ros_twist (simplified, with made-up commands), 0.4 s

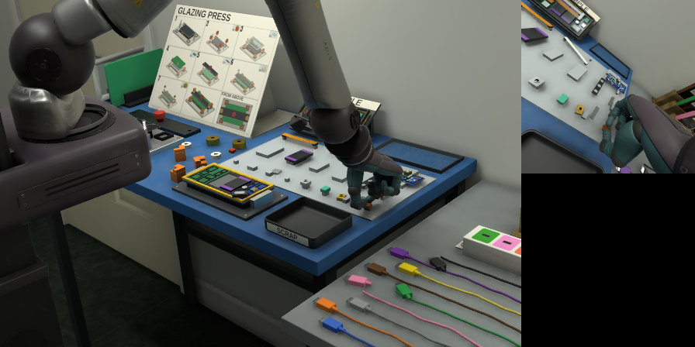R 522 -156 7, -2 3 -100, 99 10 -2, 0, tips 18 34 107, 19 55 108, 6 43 71, -10 40 63, -21 39 57. Base. Camera -308 -952 617, 54 73 -42, 78 -63 -8

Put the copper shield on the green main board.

twist: {linear: {x: -0.002, y: 0.005, z: 0.008}, angular: {x: 0.00, y: 0.00, z: 0.00}}
gripper: {position: 0.000}
thumb: {thumb_x: 0.000, thumb_y: 0.000, thumb_z: 0.000}
index: {index_x: 0.000, index_y: 0.000, index_z: 0.000}
middle: {middle_x: 0.000, middle_y: 0.000, middle_z: -0.007}
ring: {ring_x: 0.000, ring_y: 0.000, ring_z: -0.007}
little: {little_x: -0.001, little_y: 0.000, little_z: -0.004}
cmd_vel: {linear: {x: 0.000, y: 0.000}, angular: {z: 0.000}}
